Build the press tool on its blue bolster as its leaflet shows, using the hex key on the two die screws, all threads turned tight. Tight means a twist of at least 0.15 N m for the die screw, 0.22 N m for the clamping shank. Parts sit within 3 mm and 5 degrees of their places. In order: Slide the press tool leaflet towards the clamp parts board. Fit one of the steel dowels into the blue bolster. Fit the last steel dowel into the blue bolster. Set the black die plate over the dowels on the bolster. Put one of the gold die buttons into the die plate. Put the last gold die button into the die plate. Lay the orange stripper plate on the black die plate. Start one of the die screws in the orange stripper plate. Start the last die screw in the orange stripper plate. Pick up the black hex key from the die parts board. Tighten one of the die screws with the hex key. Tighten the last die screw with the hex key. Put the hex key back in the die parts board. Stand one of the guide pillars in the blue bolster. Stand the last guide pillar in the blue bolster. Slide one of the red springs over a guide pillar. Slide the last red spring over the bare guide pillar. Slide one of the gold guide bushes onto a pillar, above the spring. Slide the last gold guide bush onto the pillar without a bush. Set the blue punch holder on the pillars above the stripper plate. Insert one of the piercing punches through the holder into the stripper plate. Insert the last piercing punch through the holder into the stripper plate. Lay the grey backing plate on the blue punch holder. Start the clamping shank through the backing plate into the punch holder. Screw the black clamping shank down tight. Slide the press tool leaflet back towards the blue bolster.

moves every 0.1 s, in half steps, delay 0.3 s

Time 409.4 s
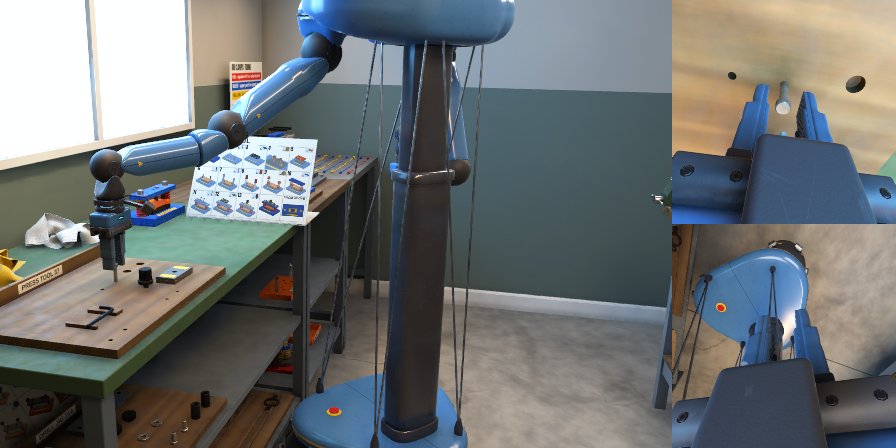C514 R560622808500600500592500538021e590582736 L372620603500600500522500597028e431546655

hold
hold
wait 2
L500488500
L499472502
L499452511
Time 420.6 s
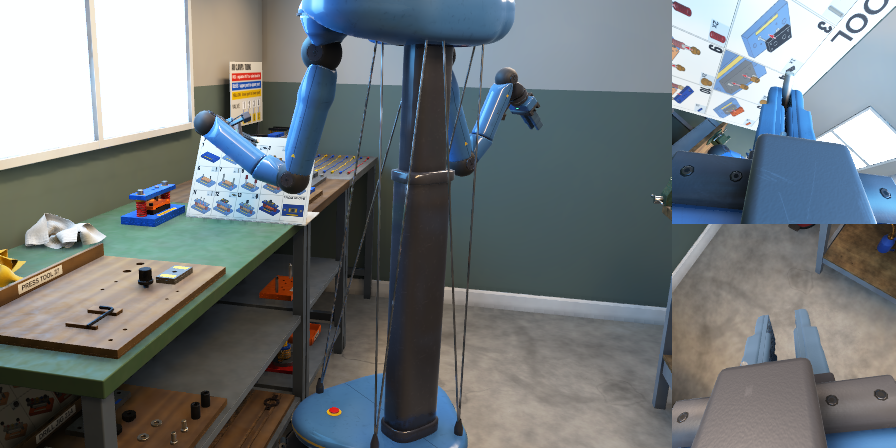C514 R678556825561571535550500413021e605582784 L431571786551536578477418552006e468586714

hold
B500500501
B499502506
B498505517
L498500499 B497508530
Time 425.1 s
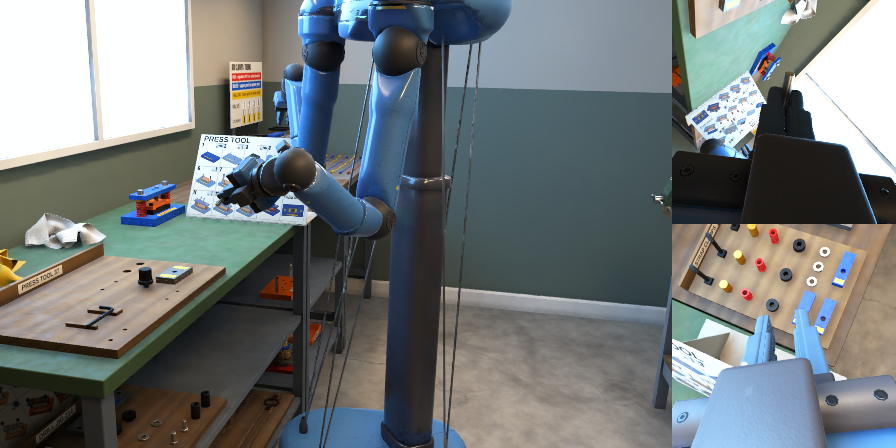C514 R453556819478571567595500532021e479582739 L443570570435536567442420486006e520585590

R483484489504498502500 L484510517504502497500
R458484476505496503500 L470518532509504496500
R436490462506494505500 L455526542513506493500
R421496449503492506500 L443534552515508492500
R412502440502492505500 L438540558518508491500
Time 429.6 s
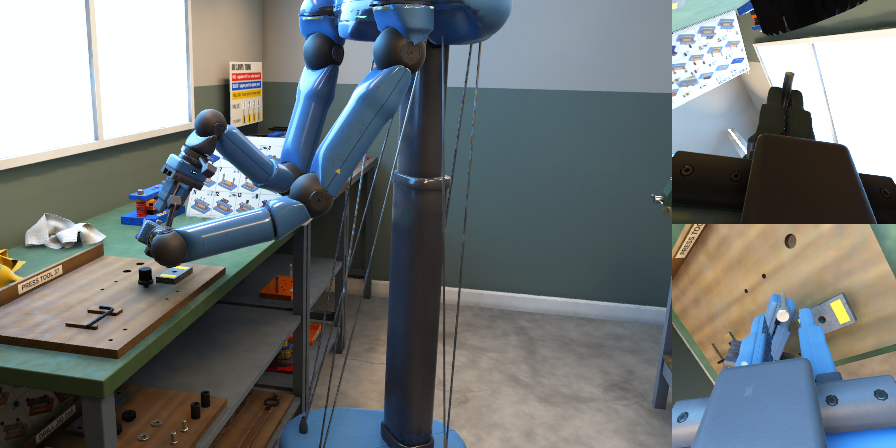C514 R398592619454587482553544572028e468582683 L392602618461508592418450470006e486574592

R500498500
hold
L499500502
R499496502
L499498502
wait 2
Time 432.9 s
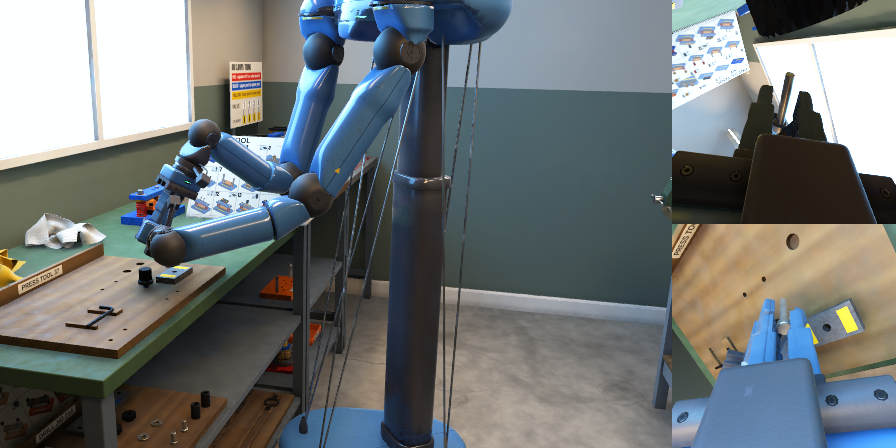C514 R395597618454587481553544572012e468582684 L392602618461509592418450470021e486574592

L516496465
L523494447
R499498506 L535496433492500498500
R495498518 L550502422480500492500
R489496537502500496500 L563508423472500490500
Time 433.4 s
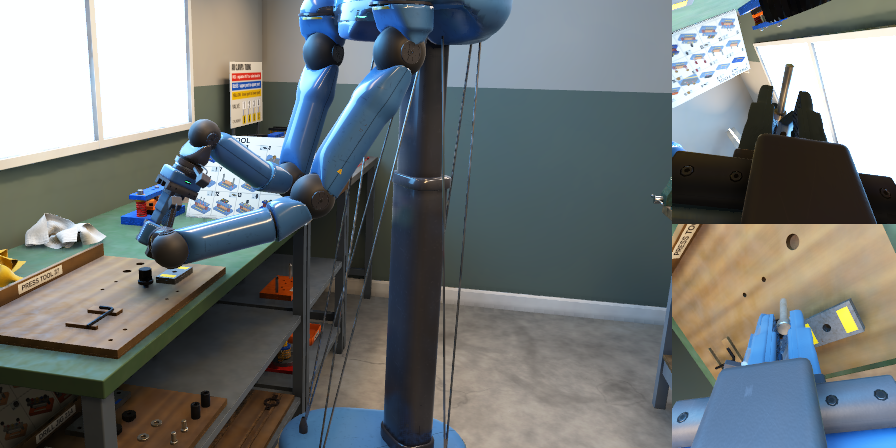C514 R395598618454587481553544572012e468582684 L394601613461509592419450470021e487574590

R483494563503500495500 L577514430468500492500
R474492584502502492500 L589518438466500496500
R469490597503502490500 L591522446464500499500
R467490602504500493500 L590522453463498501500
R467490602504500493500 L588522453463498506500
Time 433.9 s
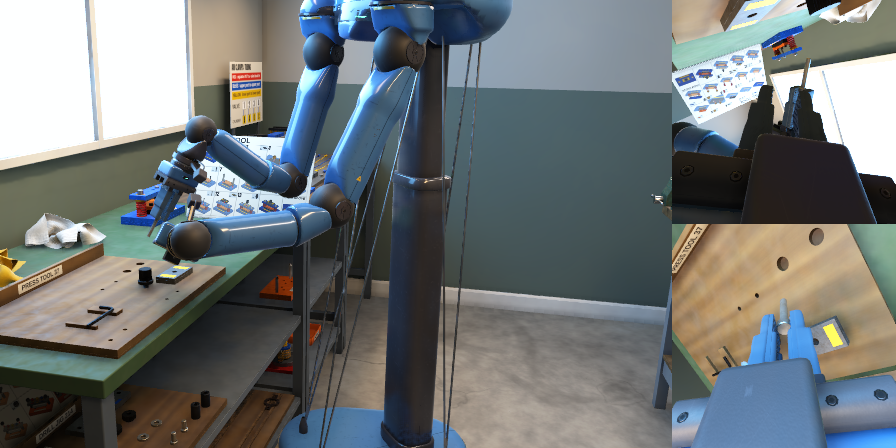C514 R392597628457588482554542573012e468583687 L411603592462531587416450481021e497578586

R467490602504502493500 L585520454463496506500
R467490602503502495500 L583520453462496503500
R466490604502502496500 L581520452462494500500
R464488603504502497500 L581520454462494498500
R465488601 L579520453463492497500
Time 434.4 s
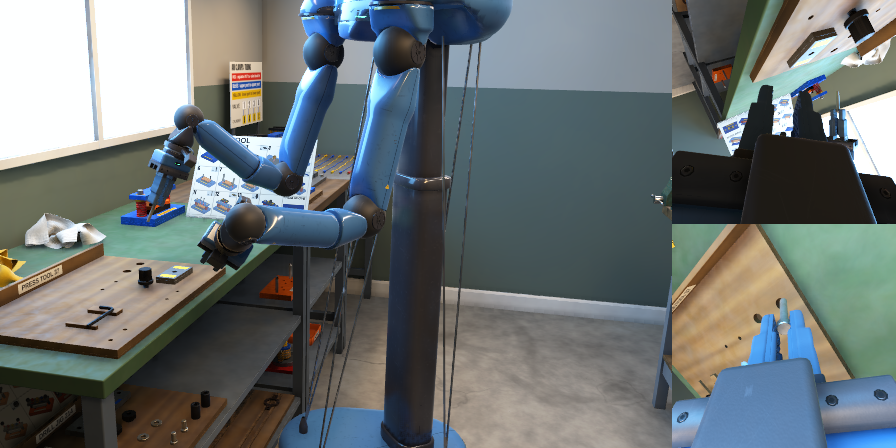C514 R382594657464592484558536573012e464584695 L435609579457558570418443497021e515585593

R464490603504502500500 L581520454463492492500
R464490603506502501500 L581520452465492489500
R466488604506502501500 L581520452466490487500
R466488604506502501500 L584520452466490482500
R464488603507502499500 L587518451468492479500
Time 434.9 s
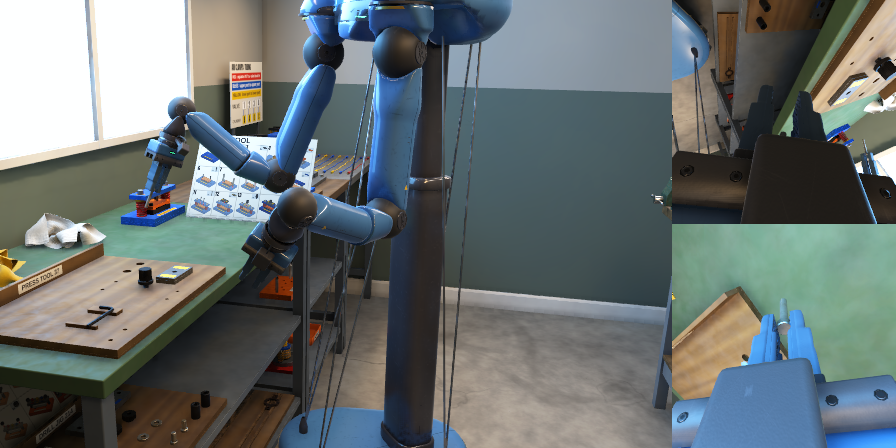C514 R373591685465593487559533573012e459583703 L457615565456579542415448509021e527588603

R464490603508502497500 L589518452472492476500
R466490604510502498500 L592518449474492473500
R467488602511504497500 L597518449477492470500
R467488602510504494500 L602518447480494469500
R466488604508502493500 L599518448485496469500
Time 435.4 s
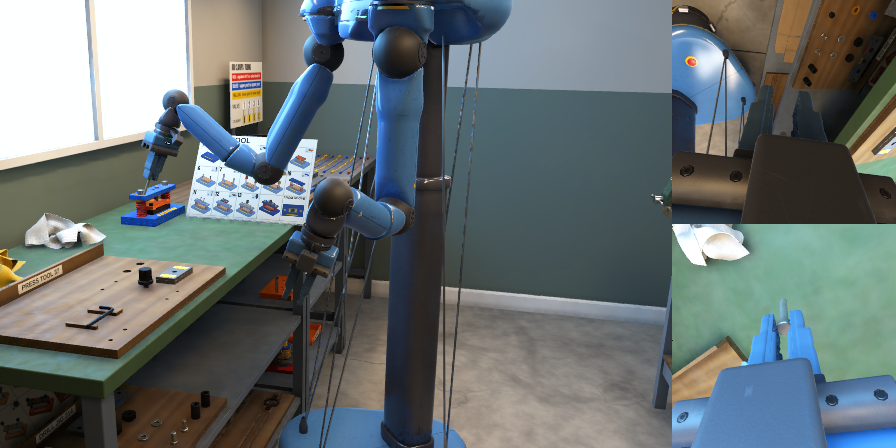C514 R363588714466594493561528574012e450579711 L481620552469594514406467514021e533588611

R467490605507502490500 L591516455491496470500
R468490603507504486500 L572512466497498476500
R469492601507504483500 L549508476499500484500
R471498593502502479500 L525504486
R478506581499502472500
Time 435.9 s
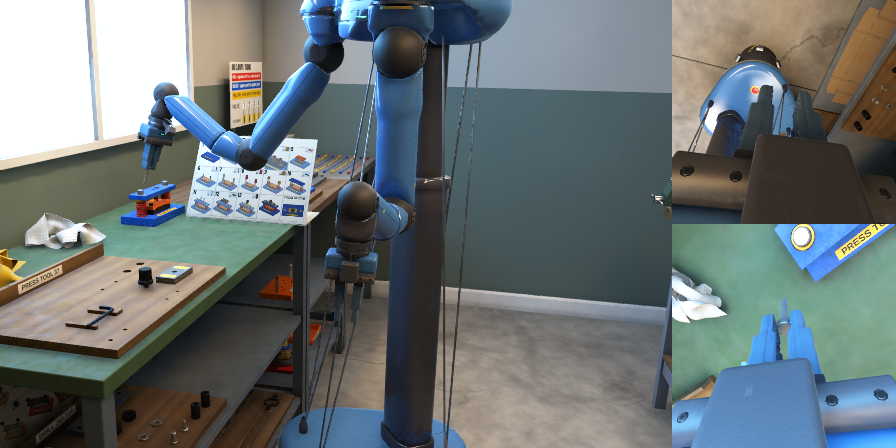C514 R354586743473596501564517575012e437571722 L507624539495600500401495511021e533588613

R484518564496502473500
R488532553497500480500 L500500500
R492536537499500488500
R496532516501500494500
R498522504
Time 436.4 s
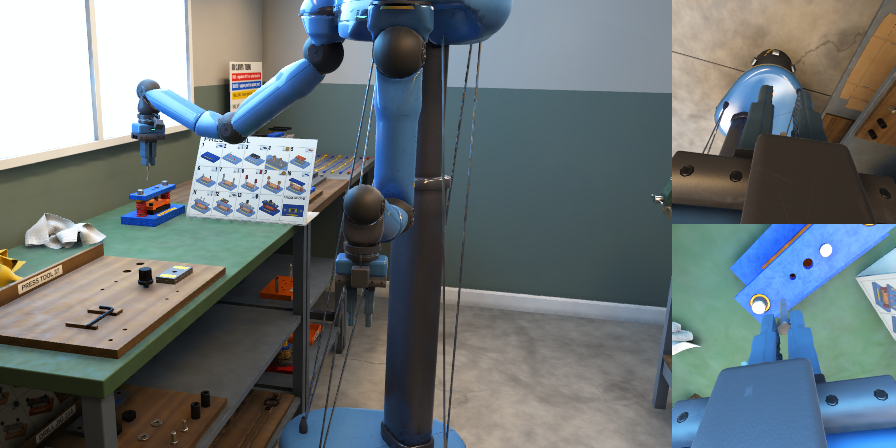C514 R348588766496600500568503573012e422553735 L512625537500600500401500511021e533588611

R498510499500500500500
R501502498
hold
hold
hold
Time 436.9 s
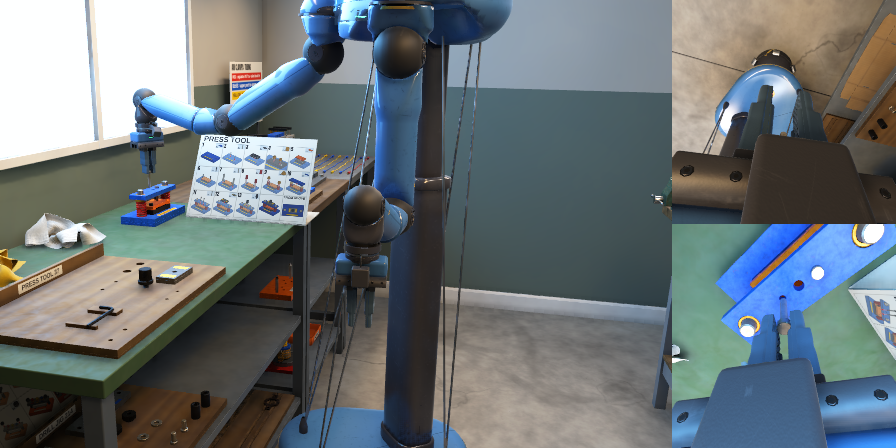C514 R347594769500600500568500573012e419547738 L512625536500600500401500511021e533588611

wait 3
R501504498
R501508498498500499500
R501510498
R500508500
R501506498
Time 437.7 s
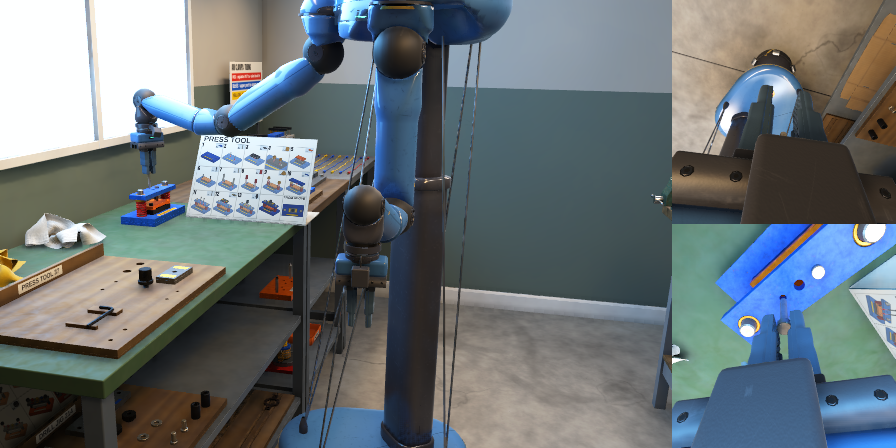C514 R347595769500600500568500573012e420548738 L512625537500600500401500511021e533588611

R501504498
hold
R500504500
hold
R500506500
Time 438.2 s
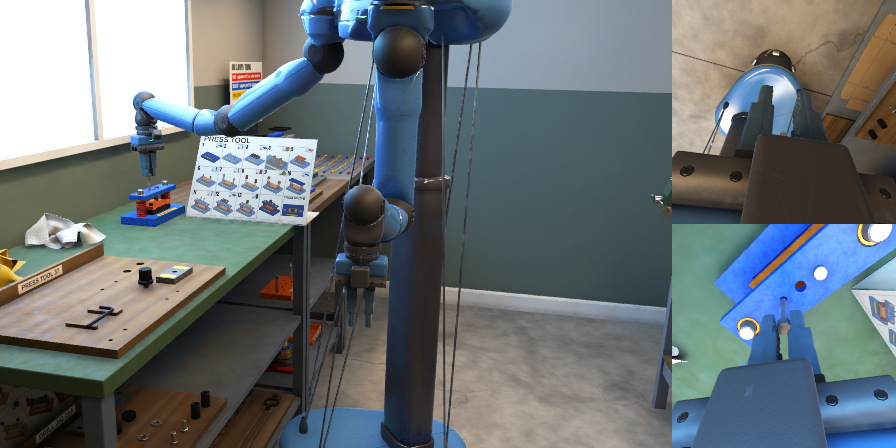C514 R347597769501600500568500573012e420548738 L512625536500600500401500511021e533588611

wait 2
R501506503
R501504503
R499504502
hold
R498504499
hold
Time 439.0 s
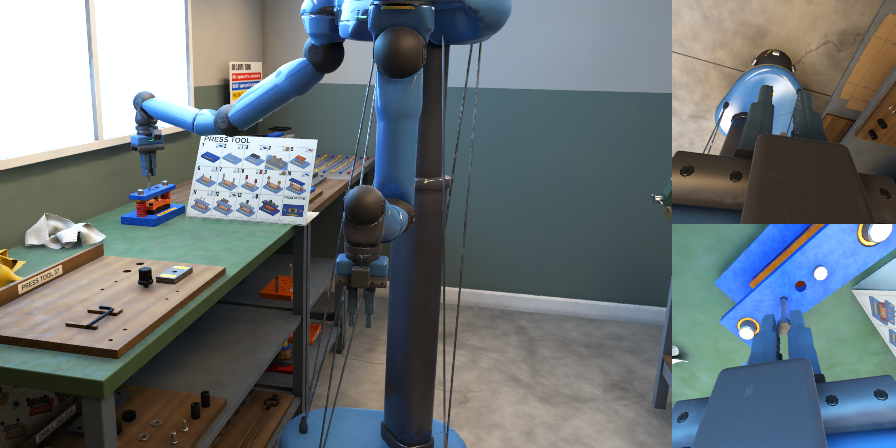C514 R347597769500600499568500573012e420548738 L512625536500600500401500511021e533588611

R501504498
hold
R503504499
hold
hold
R504504502
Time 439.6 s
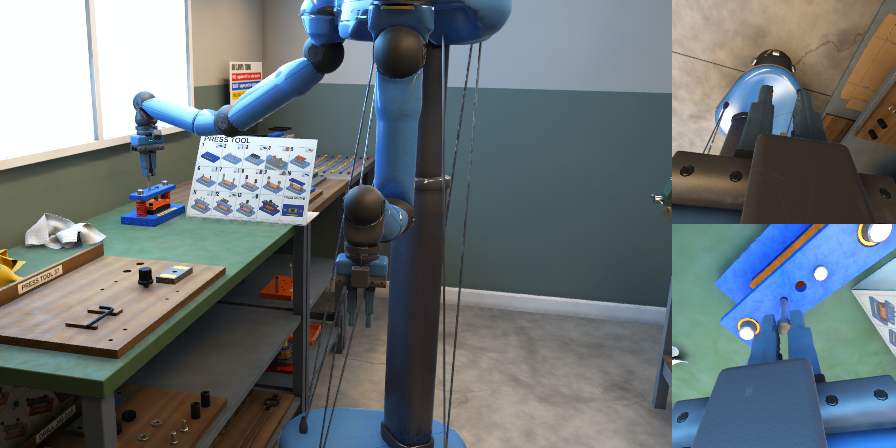C514 R347597769500600500568500573012e420548738 L512625537500600500401500511021e533588611

hold
R501504503
R500506500
hold
hold
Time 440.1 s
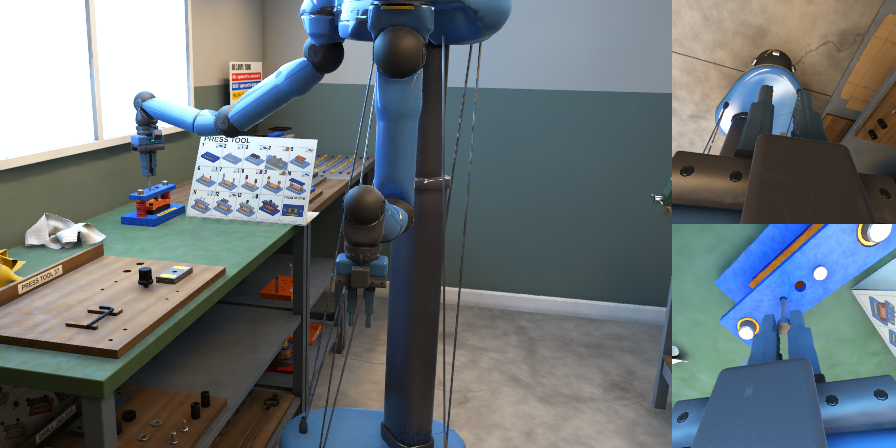C514 R347597769500600499568500574012e420548738 L512625536500600500401500511021e533588611

R500500500
R500494500
R500486500
R500484500
R500488500
hold
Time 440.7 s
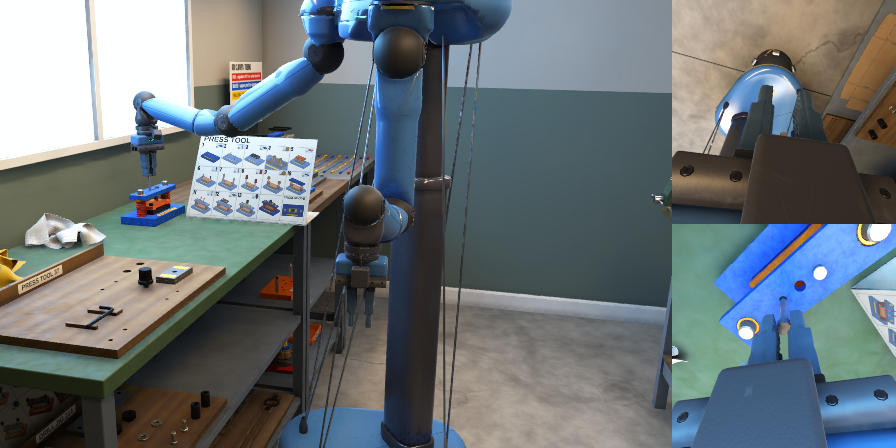C514 R347596769501600499568500573012e420548738 L512625537500600500401500511021e533588611

hold
hold
hold
hold
R503504499
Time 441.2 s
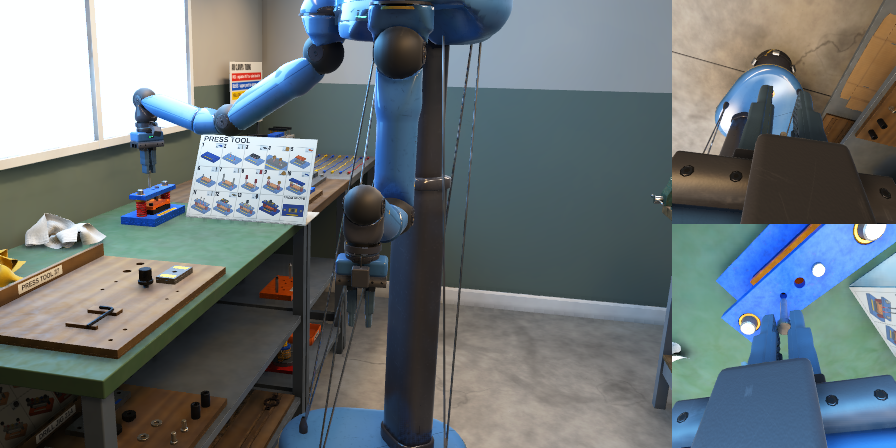C514 R347594769501600499568500573012e419547738 L512625536500600500401500511021e533588611

R502508501
R500510500
R500510500
R500508500
R500504500
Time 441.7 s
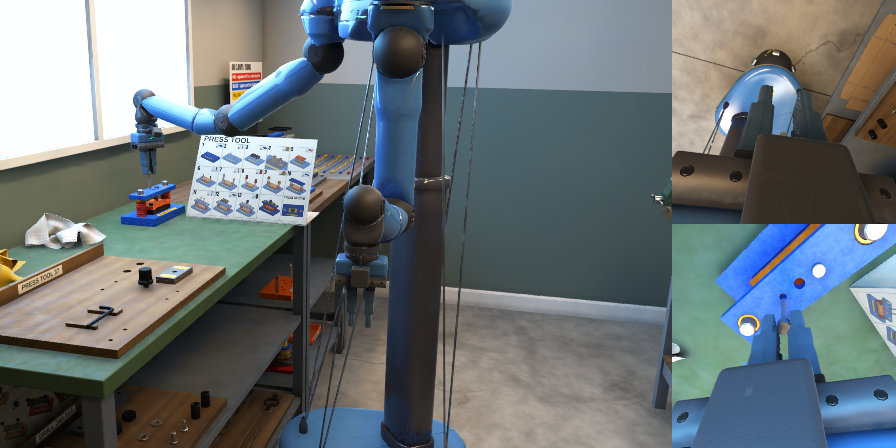C514 R347595769501600499568500573012e420548738 L512625536500600500401500511021e533588611

R500502500
R500504500
R500506500
hold
R500508500
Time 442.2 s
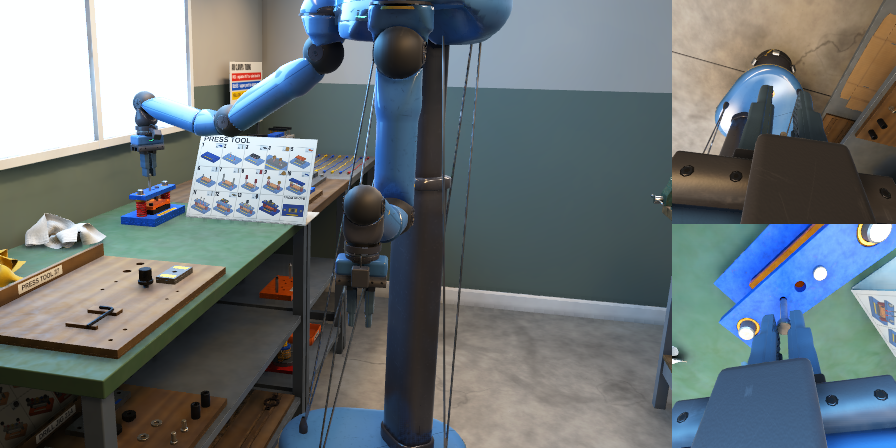C514 R347597769501600500568500573012e420548738 L512625536500600500401500511021e533588611

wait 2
R500506500
R499506502
R497506501
R498504499
R501504498
hold
R502504496
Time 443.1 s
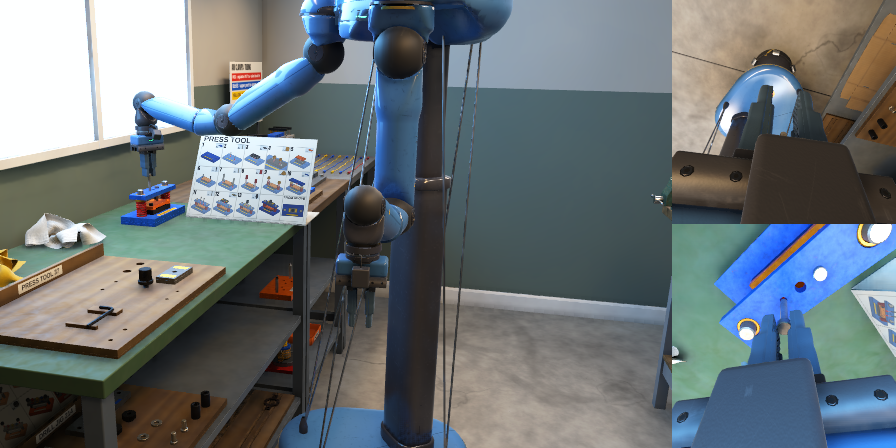C514 R347597769501600499568500573012e419547738 L512625536500600500401500511021e533588611

R504504497
hold
R504504502
hold
R501504503
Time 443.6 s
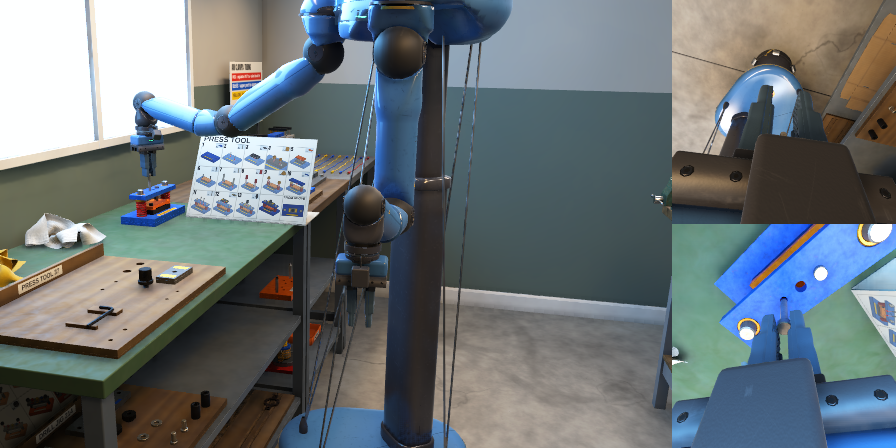C514 R347597769500600500568500573012e420548738 L512625537500600500401500511021e533588611

hold
R499506502
hold
R500508500
hold
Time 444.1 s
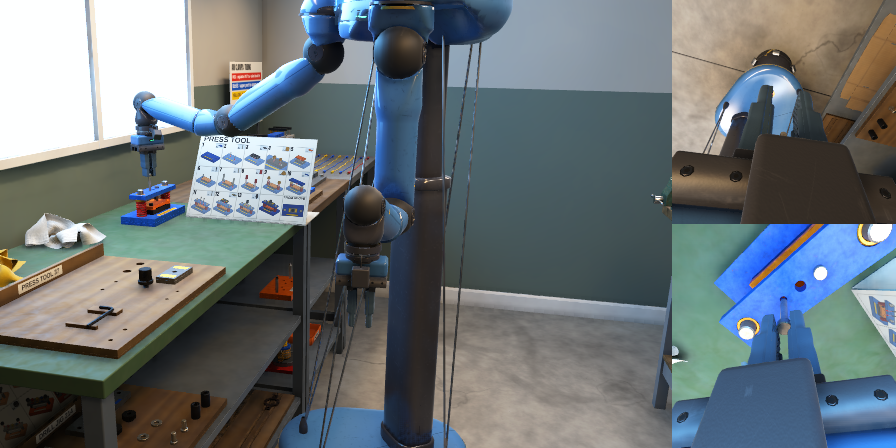C514 R347597769500600499568500574012e420548738 L512625536500600500401500511021e533588611

hold
R500500500
R500494500
R500488500
R500484500
R502488501
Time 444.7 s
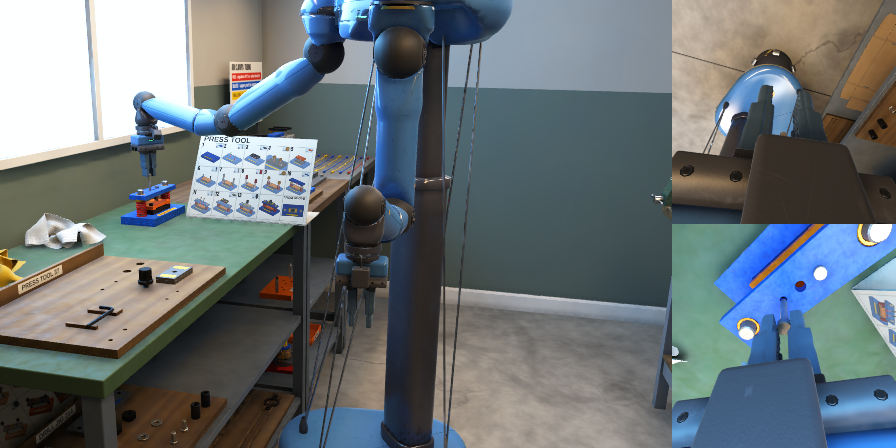C514 R347597769501600500568500573012e420548738 L512625536500600500401500511021e533588611

hold
hold
hold
hold
hold
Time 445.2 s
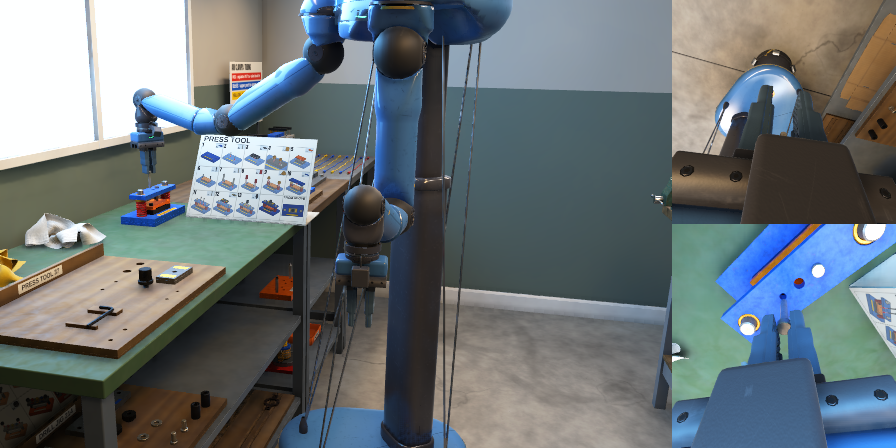C514 R347594769501600500568500573012e419547738 L512625536500600500401500511021e533588611

R501502498502500501500
R500506500504500505500
R500510500504500505500
R500510500
R500506500502500501500
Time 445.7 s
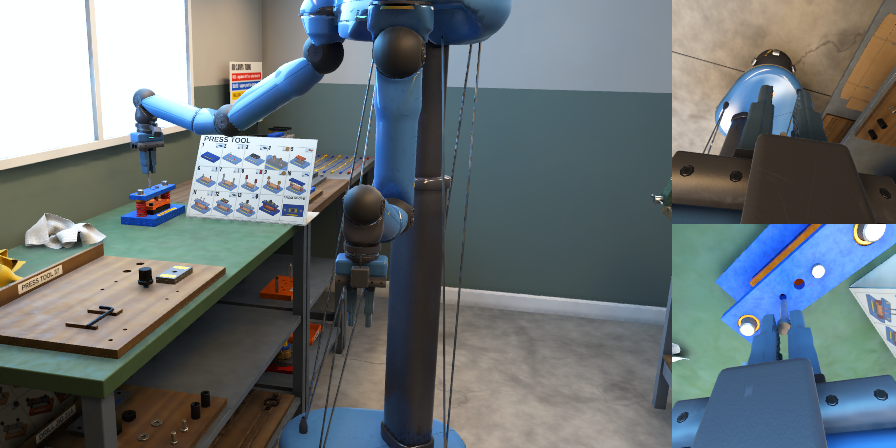C514 R347595769500600500568500573012e420548738 L512625537500600500401500511021e533588611

R500506500
hold
R500502500
R500502500
R500502500
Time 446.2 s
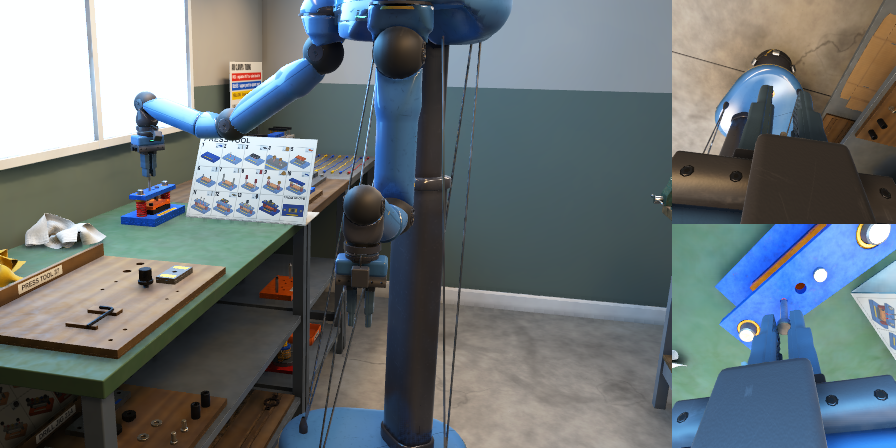C514 R347597769498600502568499573012e421550737 L512625537500600500401500511021e533588611

hold
hold
R502500501
hold
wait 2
R500504500
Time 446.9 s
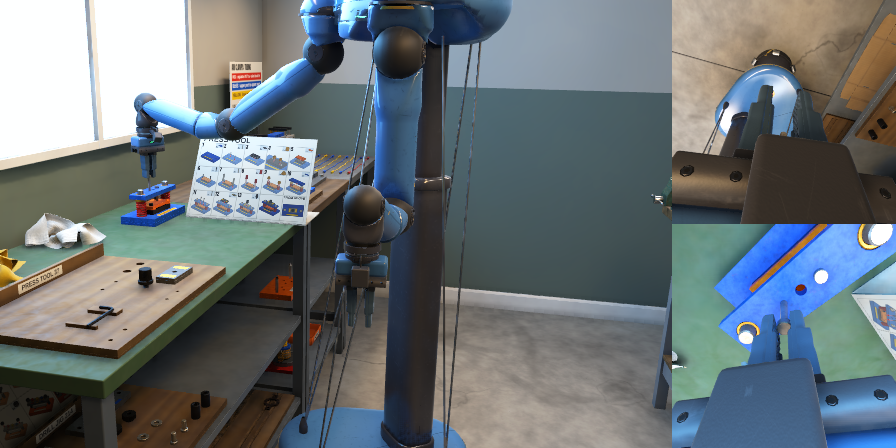C514 R347598769498600502568499573012e421550737 L512625537500600500401500511021e533588611

R500510500
R500522500
R500532500
R500536500
R500532500
R500524500
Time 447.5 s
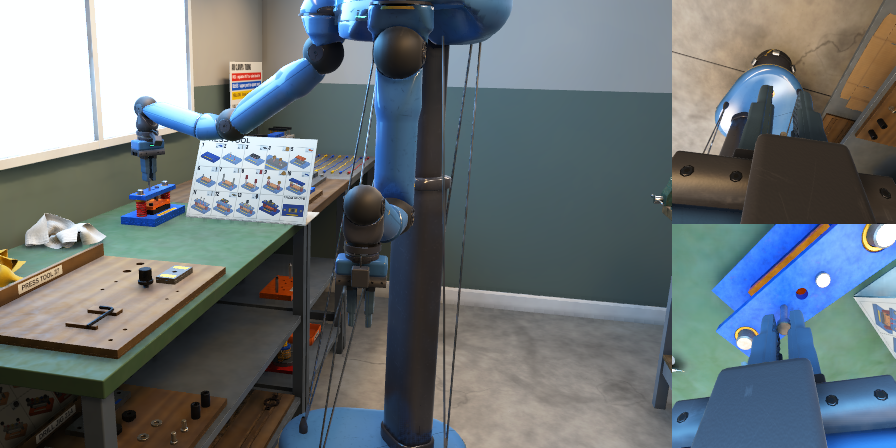C514 R347602769498600502568499573012e421551737 L512625536500600500401500511021e533588611

R500514500
R500508500
R502504501500500500512
hold
hold
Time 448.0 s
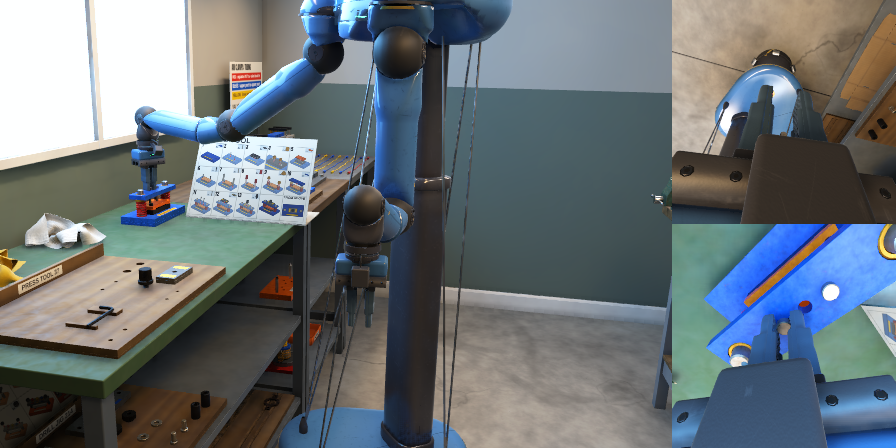C514 R347608769498600502568499573012e422551737 L512625537500600500401500511021e533588611

hold
hold
R500500500
hold
hold
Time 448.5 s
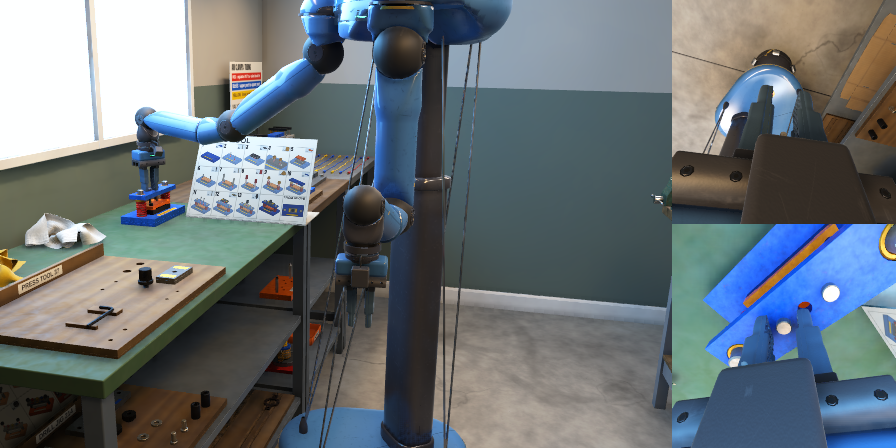C514 R347609769498600502568499573024e422551737 L512625536500600500401500511021e533588611

R501486498
R502472496
R507454483499504502500
R512442464501508503500
R524454433502512505500
R532476409500518509500
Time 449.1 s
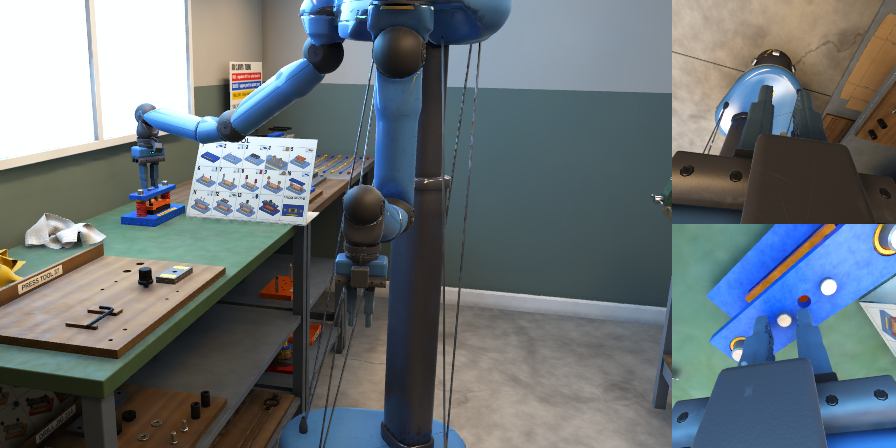C514 R347605768498600502568500573024e422552737 L512625537500600500401500511021e533588611

R535494399501520512500
R535504399501520514500
R535512399499520515500
R536512397495520513540
R536512397493520510540
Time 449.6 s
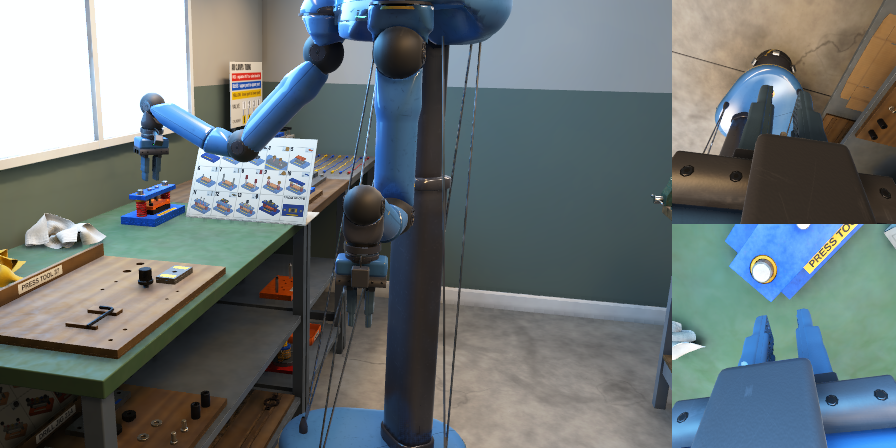C514 R354596747489599505578505562024e431565726 L512625536500600500401500511021e533588611

R536512397492518507540
R536512397491518504540
R536512397492520503540
R536512397490520502529
R536512397488518501500
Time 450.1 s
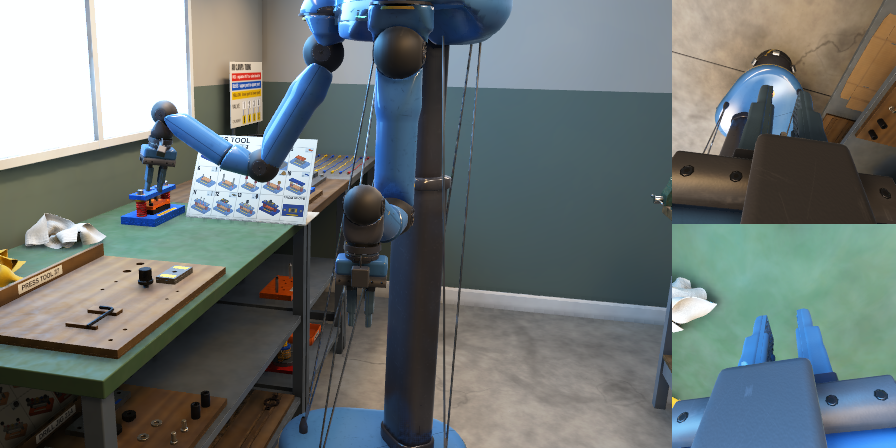C514 R364600719480598503587517546030e446577713 L512625537500600500401500511021e533588611

R538512398489518499500
R538510398489518499500
R539512396490518497500
R538512398489518494500
R538512398489518494500
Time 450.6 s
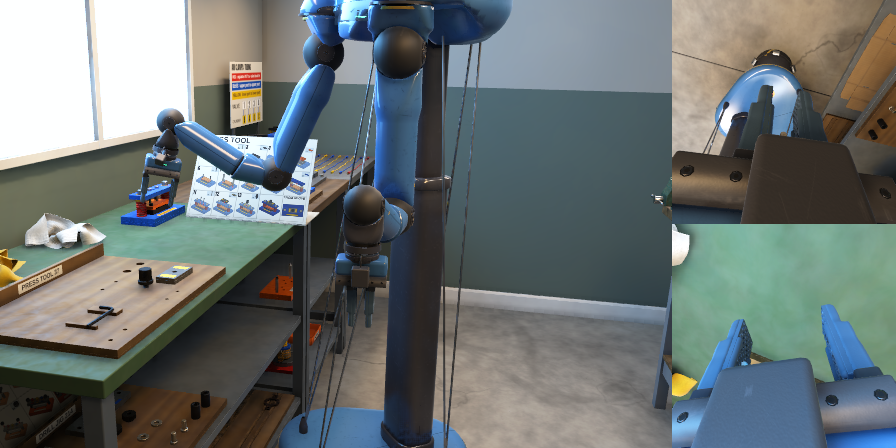C514 R374603690479598499594521528066e456582704 L512625537500600500401500511021e533588611

R538512398492520494500
R540510399493520492500
R540510399493518492500
R540512399494518490500
R540510399497520489500
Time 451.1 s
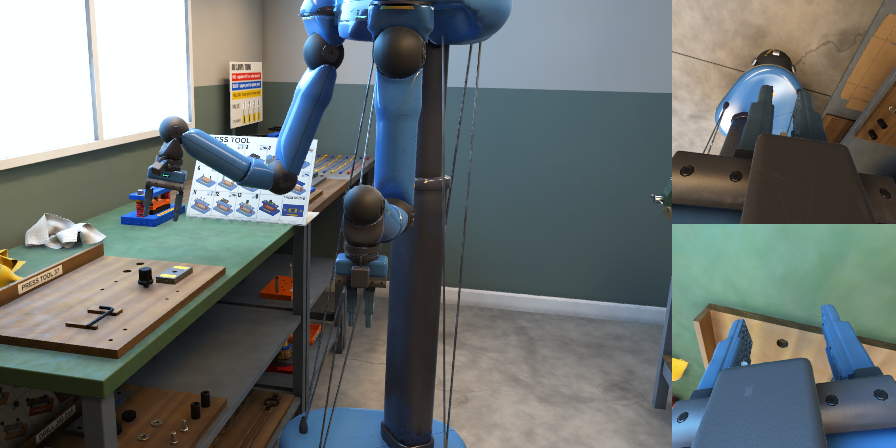C514 R385606661483598494598518509066e460583696 L512625537500600500401500511021e533588611

R540510399499520488500
R539512401502520488500
R540520403505518487500
R538530407507518488500
R531542424505516491500
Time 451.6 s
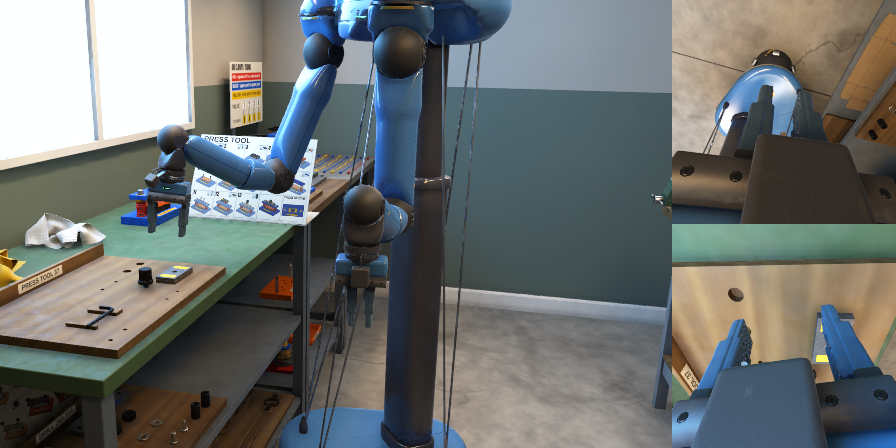C514 R396610633491599495599508490066e459580685 L512625537500600500401500511021e533588611

R524550442503512495500
R514544469
R506530489498502499500
R501516498
hold
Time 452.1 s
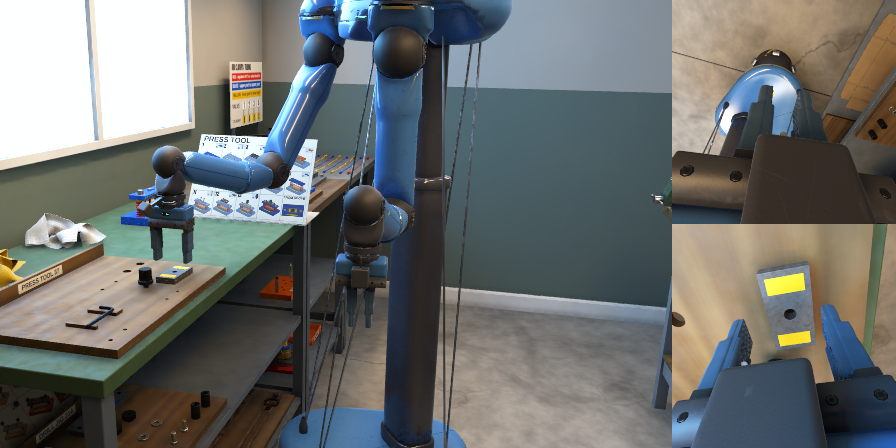C514 R404620612500600501597500476066e457574672 L512625536500600500401500511021e533588611

R499500502500500500500
hold
hold
R502502501
R504508502
R504518502
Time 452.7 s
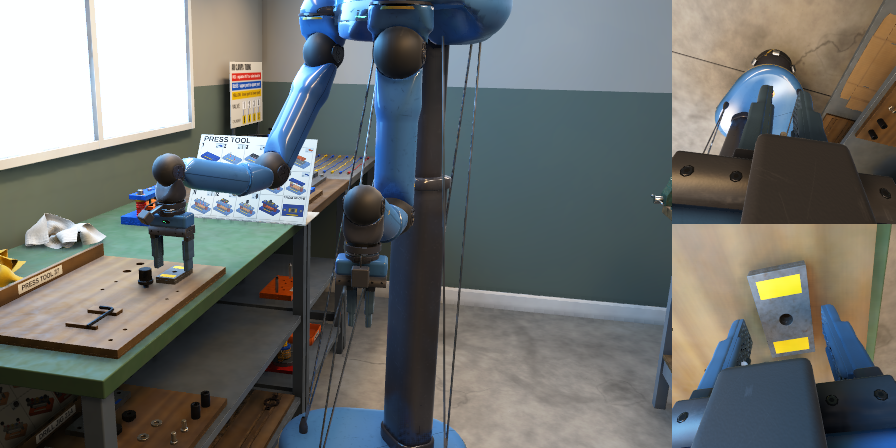C514 R404623612500600500597500475066e457574671 L512625536500600500401500511021e533588611

R502524501
R502520501
R500514500
hold
hold
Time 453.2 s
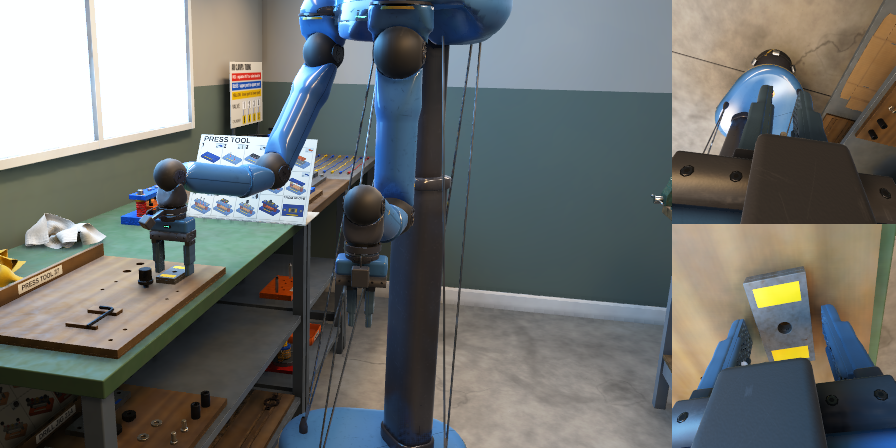C514 R405627612500600500597500475066e457574672 L512625537500600500401500511021e533588611

R500500500500500500460
R500500500500500500460
R500500500500500500460
R500498500500500500460
R500498500500500500460
